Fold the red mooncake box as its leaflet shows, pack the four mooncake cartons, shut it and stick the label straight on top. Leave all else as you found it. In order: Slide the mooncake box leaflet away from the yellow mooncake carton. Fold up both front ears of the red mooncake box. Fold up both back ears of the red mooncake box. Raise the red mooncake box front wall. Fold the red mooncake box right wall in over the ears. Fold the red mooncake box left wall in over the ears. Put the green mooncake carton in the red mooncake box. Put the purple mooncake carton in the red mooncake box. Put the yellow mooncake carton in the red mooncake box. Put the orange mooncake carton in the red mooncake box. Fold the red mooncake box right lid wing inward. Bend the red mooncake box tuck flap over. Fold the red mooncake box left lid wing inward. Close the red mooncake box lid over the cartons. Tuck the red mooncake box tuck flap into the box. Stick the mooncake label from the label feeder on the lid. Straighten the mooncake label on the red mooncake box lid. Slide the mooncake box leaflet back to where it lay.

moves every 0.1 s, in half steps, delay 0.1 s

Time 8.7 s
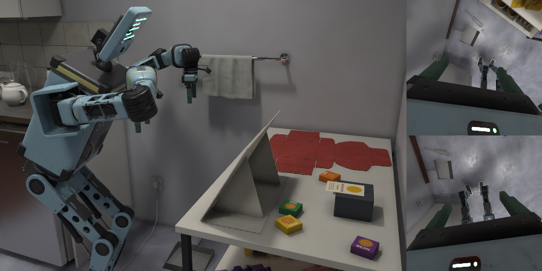C519 R435616626499600501484500401110e448573550 L484610712501600499485500401110e441568775

hold
L502500500
L508500498502502498500
L520498493504506494500
L533496486505512490500e523504483
L547494480505516488500e533512476
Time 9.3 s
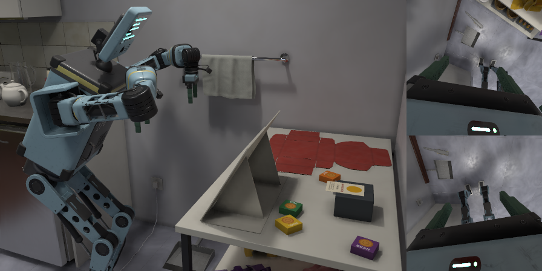C519 R435616626499600501484500401110e448573550 L486610711503600501483501402110e442567774

L557494473507518484500e540514468
L564494465507520482500e544514462
L570494454507524480500e550524455
L573496446507526480500e553530447
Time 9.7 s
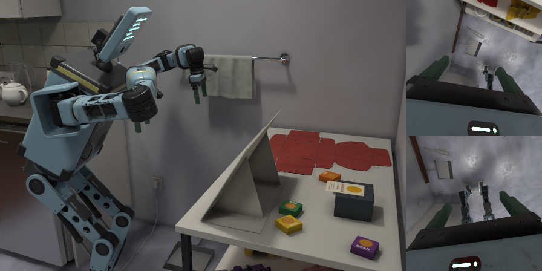C519 R435616626499600501484500401110e448573550 L498608705514599505470509405110e451570768

L500500500500500500500e500500500
hold
hold
hold
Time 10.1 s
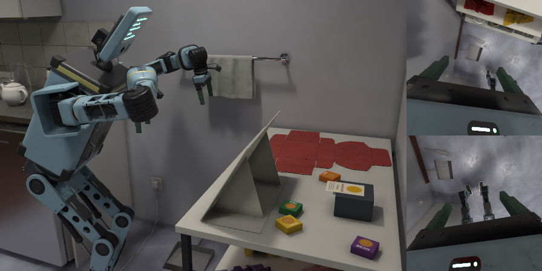C519 R435616626499600501484501401110e448573550 L502608703519598505466511407110e454571765

hold
R502500494500498500494
R506506464500486502500
R514512427502472504492
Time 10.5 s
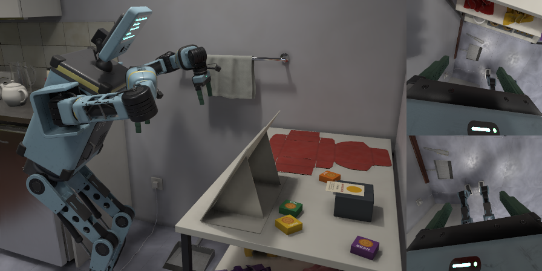C519 R435616625499600501485500401106e447573550 L502608703518598505466511407110e454571765

R513510409502466506500
R507502410502466506494
R498492414502466504500
R492484416502466504493
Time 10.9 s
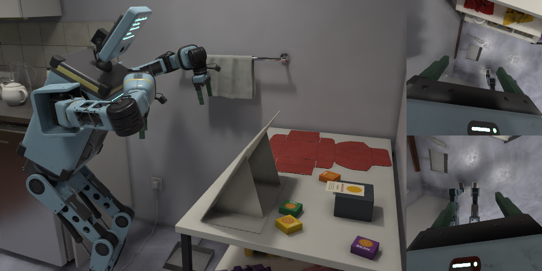C519 R438618608496600502508503400092e437580532 L501608702518598505466511407110e454571765

R490480416500464506500e425488434
R490478414500464506494e419482438
R488476417500466506500
R488476417502466506494
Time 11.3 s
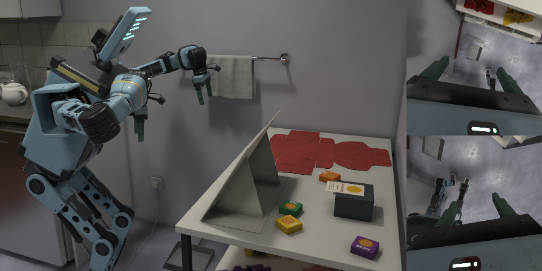C519 R436614590492600503533505406079e420579517 L501608703518598505466511407110e454571765

R488478417502466506500
R488478417500464506493
R488478417500464506500
R488478419502466506494
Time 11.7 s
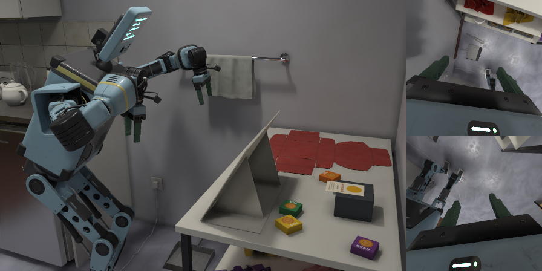C519 R433609572488599502556509418066e404581508 L501608703518598505466511407110e454571765

R490478418502468506500e433490481 Le500502500
R490480426500470504500e433474487
R494488454500480502500e456478492
R497494478500490502500e478486497
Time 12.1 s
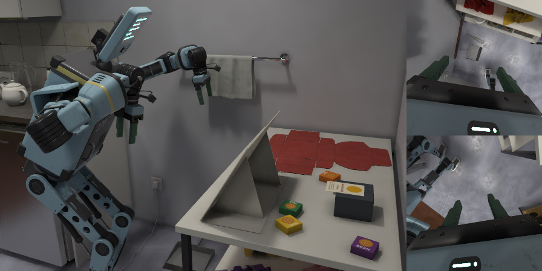C519 R431604555484599501574512434060e390579504 L501608703518598505466511407110e454572765

hold
hold
hold
hold
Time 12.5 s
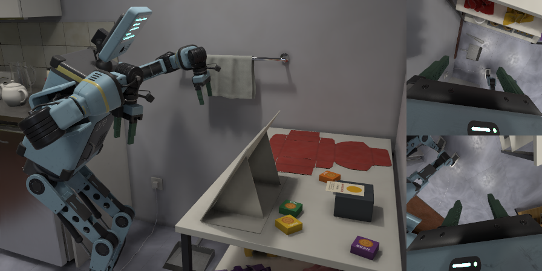C519 R431603552484599500577513437060e387577503 L501608703518598505466511407110e454572765

L502500498
L508500494500502498500
L519500487502506494500
L533500478504512492500e523514477
L542500466503516490500e532530468
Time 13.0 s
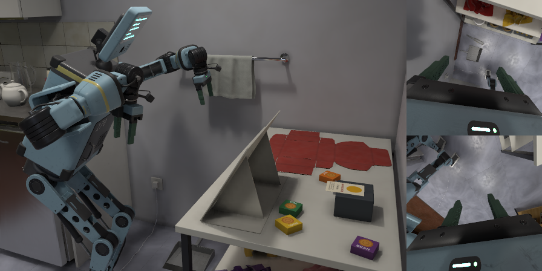C519 R431603552484599500577513437060e387577504 L503608701520598505465512407110e455571764

Re500502500 L552502455501516488500e536536458
L557506449501518486500e538542452
L559510445501520486500e537554448
L559516443499518486500e537564440
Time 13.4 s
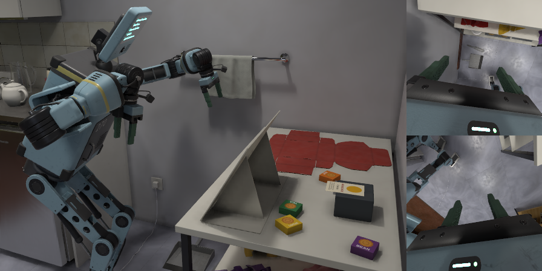C519 R431604552484599500577513437060e387577504 L514608693529596504455517413110e463579755

L555528443499514488500e533572436
L551534447498512492500e525578435
L546544454496510496500e517582435
L538556462496506500500e507584440
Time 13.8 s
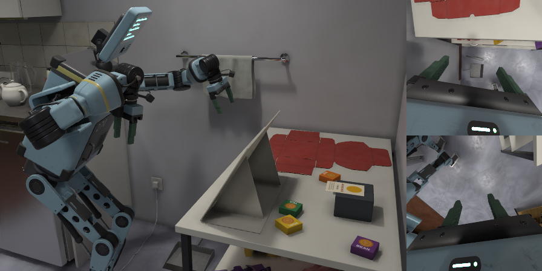C519 R431603552484599500577513437060e387577504 L526613681536593499446520418110e470594742

L529562473498504502500e499578446
L519562481498502504500e493572450
L513558487498500506500e490562458
L508552492498500506500e490550466
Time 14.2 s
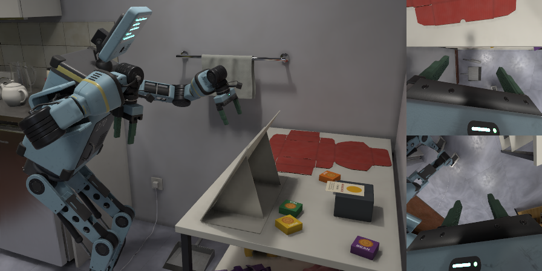C519 R431603552484599500577513437060e387577504 L533626675534594496443517420110e470610729

L504540496500500506500e491536476
L500524498e495520486
hold
L500502500
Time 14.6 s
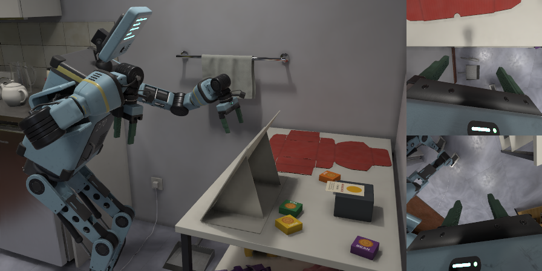C519 R431603552484599500577513437060e387577504 L534634673530595495443514419110e469618724

L500500500
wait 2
R500492500500500498500e500494500 L500490500e498496496
R500478500e498480500 L500474500e496484492
R498462500e498464502 L500458498e495468490
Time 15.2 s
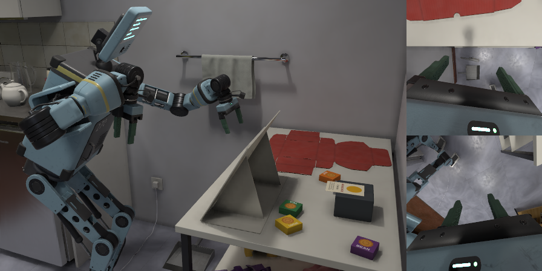C519 R431603552484599500577512437060e387577504 L534634673530595495443514419110e468618723

R498450500e500458502 L502446500498498498500e495458488
R500448500e500454504 L502444500e493454490
R500450500498500498500e498452502 L500448500500500500500e494452492
R500456500e496456502 L500456500e492454492
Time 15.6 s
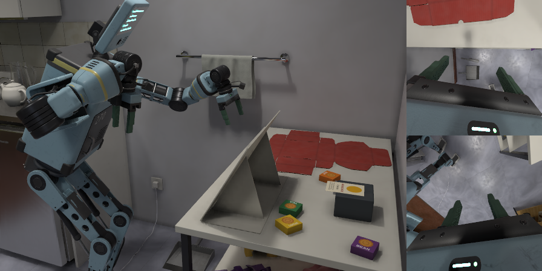C519 R431593552485599500577512437060e387568504 L534623673531595495443514419110e467610721

R498460500e496458502 L500458500e490454495
R500460500e494458502 L500458500500500498500e490454495
R500460500e494458504 L500458500e488454495
R500460500e494460504 L498462500500500500500e486452491
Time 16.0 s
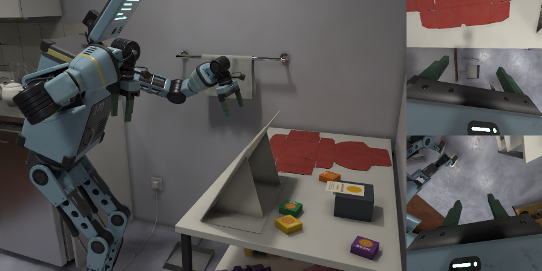C519 R430583552486599499577511437060e386558505 L534613673532595495443515419110e466599720

R500462500e494460504 L498466500e483450489
R500470500500500502500e492460504 L500474500500500502500e479452489
R502486500e492470504 L500494500e481468489
R504502500500500502500 L498510500500500502500e490492493
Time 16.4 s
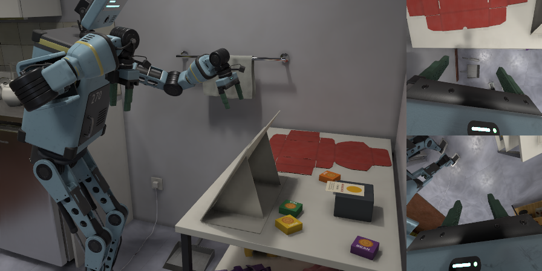C519 R430575552485599499577511437060e385549506 L534605673531595495443514419110e462589717

L498512500e498506496
R500500500
hold
hold
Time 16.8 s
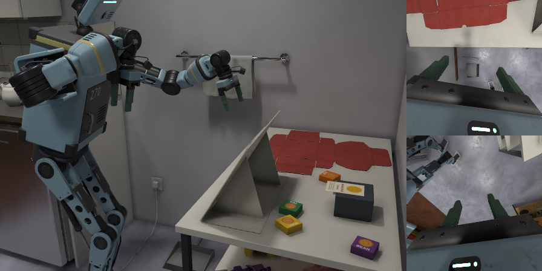C519 R431576552484599499577512437060e385548506 L534607673530595495443514419110e461588716

B501500501
B507498504
L502498500 B517494508
B528491513
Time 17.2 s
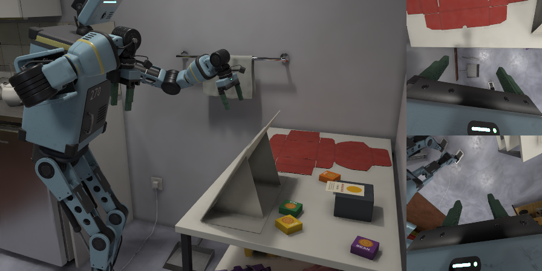C519 R432575553484599499577512437060e386548506 L534606674531595495444514419110e461588717

B538489518
B546486522
R504500500 B552484525
B558483528
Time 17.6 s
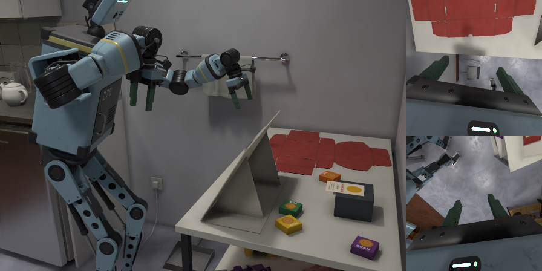C519 R451575549484599498580512441060e408548500 L548606675531595496448514416110e472588714

B562482530
B565481531
B565482531
B564482531
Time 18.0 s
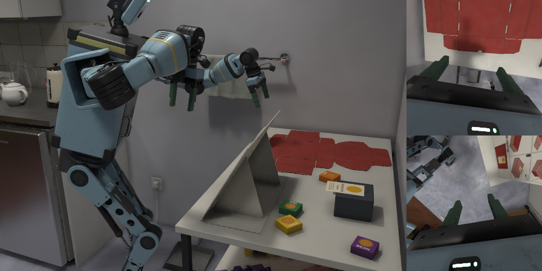C519 R485575545484599497585512448060e446548493 L570606680531595499455514412110e491588712

B561482530
B556483528
B551485525
B543487521
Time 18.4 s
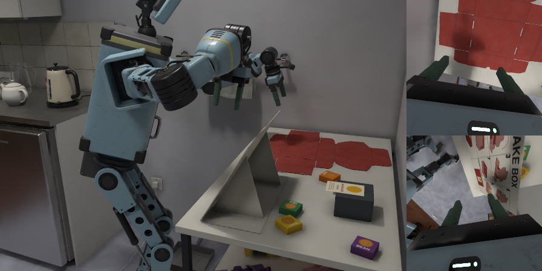C519 R520575545485599496589512456060e485548490 L592607687531595502464514408110e510588712

B534490517
B525493513
B516495508
hold
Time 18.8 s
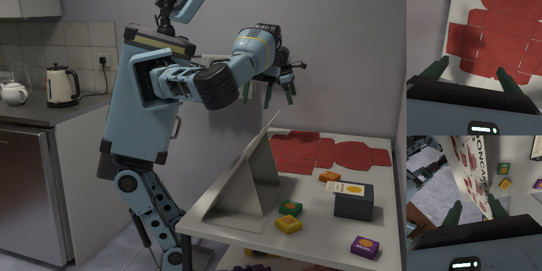C519 R540575547485599495591512461060e508548489 L605607692530595504468514406110e522588713

hold
hold
hold
hold
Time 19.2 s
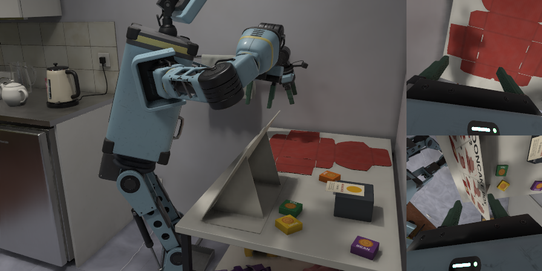C519 R541575547485599495592512462060e510548489 L605606693531595504469514406110e523588713

hold
hold
hold
R505490487505500512500e494486499 L481542502500500510484
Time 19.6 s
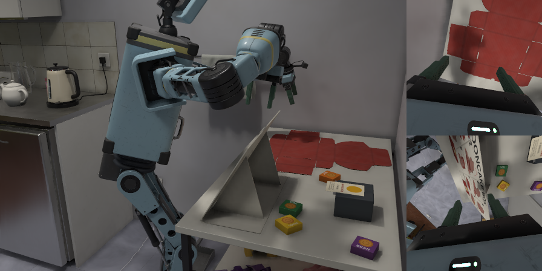C519 R542575547485599495592512462060e510548489 L605607693531595504469514406110e523588713

R512486476510500525500e492474498 L464584503497500520468
R516504492511500530500e507482506 L462602520496498526500
R517528515512500528500e523498514 L468592539498498524480
R517542516512500526500 L475572560498498518500
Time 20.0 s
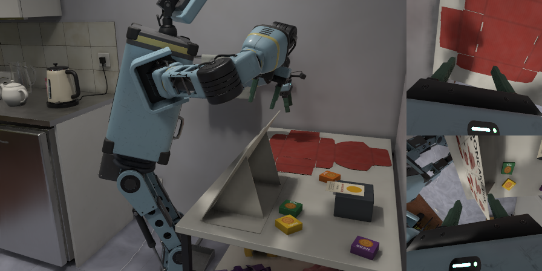C519 R544574545471596501589527463060e510545490 L600621694519598502468508406078e520594713

R514546503511498523500 L478558565497500514500
R509532498506498516500 L486534548498500508500
R504512499502500507500 L495514521
R500504500 L498504508
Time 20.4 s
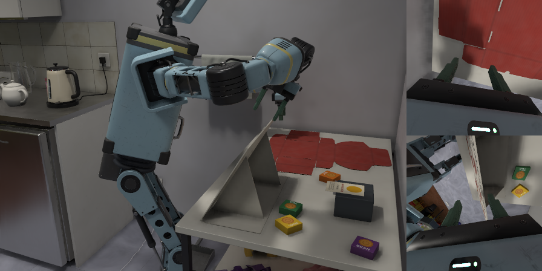C519 R547582547455589507583544466060e515547492 L595633706508600501468503405070e516596718

hold
R500500500500500500500
hold
E498500
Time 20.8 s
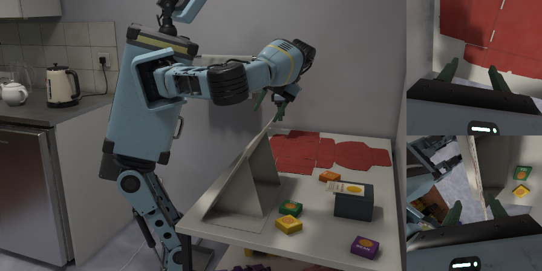C519 R547583547455589508583545466060e515547492 L595634707508600501468503405070e516596718

E484503
E457507
E423512
E391517
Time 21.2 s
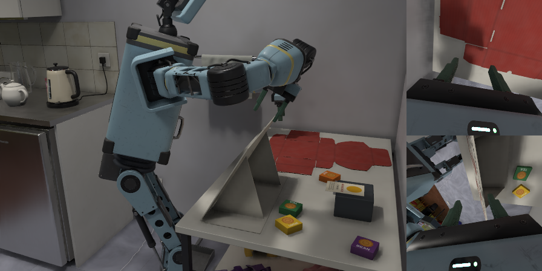C519 R547583547455589508583545466060e515547492 L595634707508600501468503405070e516596718

E367521
E356523
E357522
L500500500501500502500 E371520
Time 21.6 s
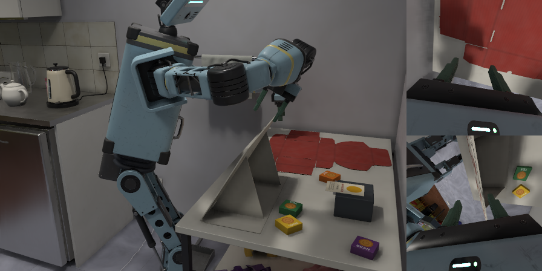C519 R547583547455589508583545466060e515547492 L595634707508600501468503405070e516596718

E396516
E431511
hold
hold
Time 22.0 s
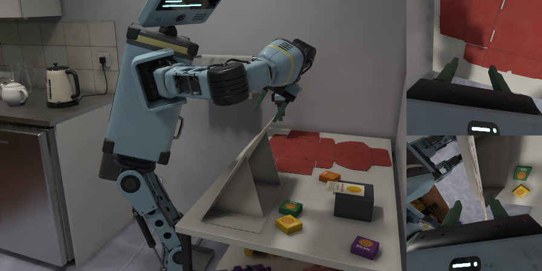C519 R547583547455589508583545466060e515547492 L595634707508600501468503405070e516596718

hold
hold
hold
hold
R502504501500500500497
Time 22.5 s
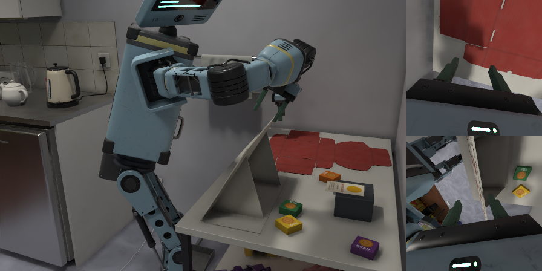C519 R547583547455589508583545466060e515547492 L595634707508600501468503405070e516596718

R513524506
R524544512500500500496
R517548511
R502542507500500500496
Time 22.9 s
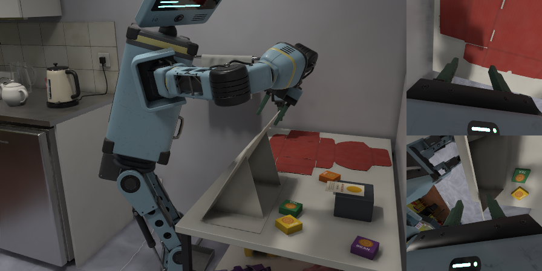C519 R550588548454589508583545466053e517549494 L595634707508600501468504405070e516596718

R489536504
R485532503500500500496
R490518502
R497506500500500500495
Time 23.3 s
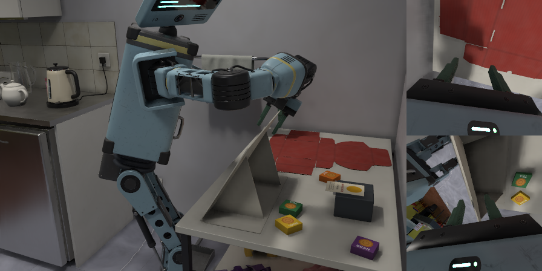C519 R549596549454589508582545466045e517551493 L595634707508600501468504405070e516596718

R500500500
R500500500500500500496
hold
R500500500500500500496
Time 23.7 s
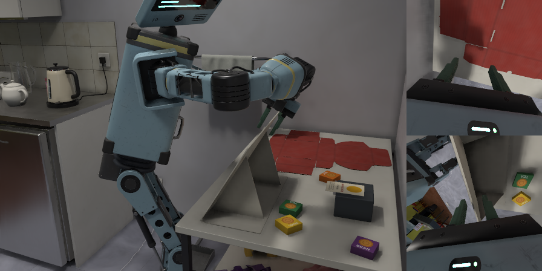C519 R548597549454589508582545466036e517552493 L595634707508600501468503405070e516596718

hold
R500500500500500500496
hold
R500500500500500500496
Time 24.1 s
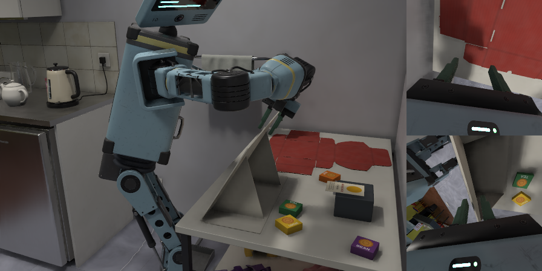C519 R548597549454589508582545466028e517552493 L595634707508600501468503405070e516596718

hold
R500500500500500500496
hold
R500500500500500500496
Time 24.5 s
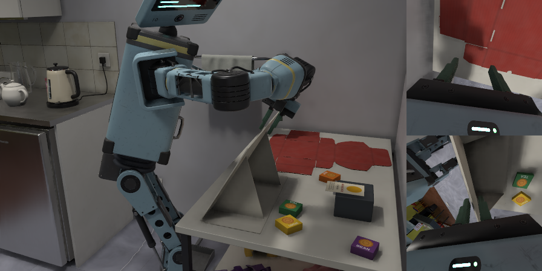C519 R548597549454589508582545466020e517552493 L595634707508600501468503405070e516596718

hold
R500500500500500500496
hold
R500500500500500500497
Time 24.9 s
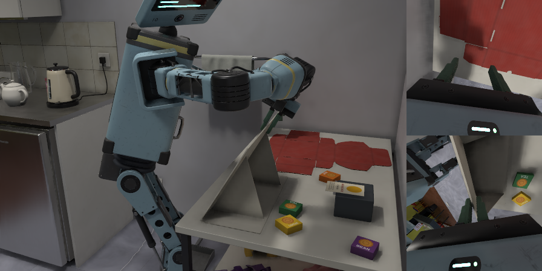C519 R548597549454589508582545466012e517552493 L595634707508600501468503405070e516596718

hold
R500500500500500500497
hold
hold
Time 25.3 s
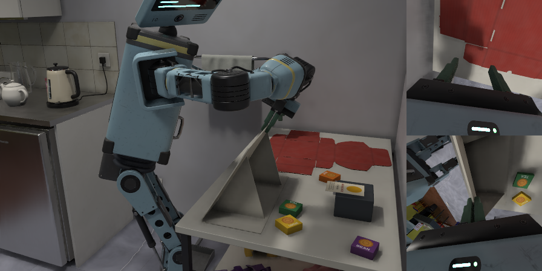C519 R548596549454588508582546466004e517552493 L595634707508600501468503405070e516596718

hold
R479488490500506497500
R454480483500514497500
R437484476500518497497
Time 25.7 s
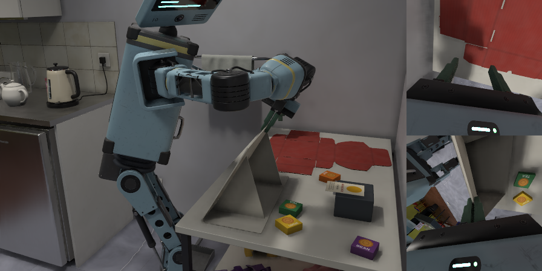C519 R546596549453588509581546465003e515552492 L595634707507600501468503405070e516596718

R429492472498520499500
R428494471500524500500
R429496472502524501505
R429496469502526501500
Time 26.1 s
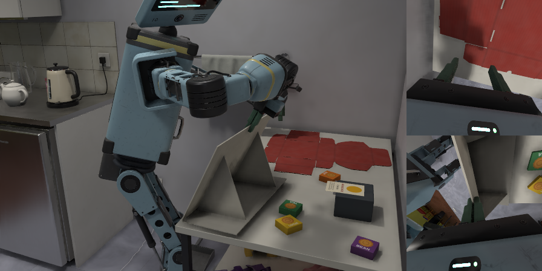C519 R532594543457589515576545452002e499553483 L595634707508600501468503405070e516596718

R429498467499530502500
R430498465499532502500e393518481
R431498463502534501500e387524492
R436496465502536501500e383526499
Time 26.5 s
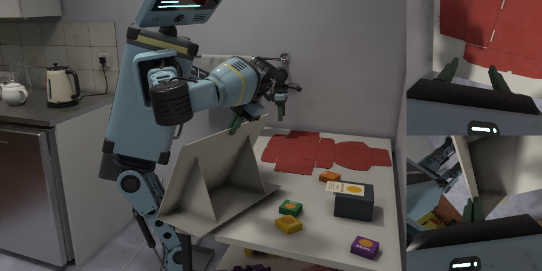C519 R517594536462589524564544437003e476556478 L595634707508600501468503405070e516596718

R441496464502536501500e389514508
R447500464500536503500e393496515
R454500464500536503500e397478520
R460498467500536500500e404466527
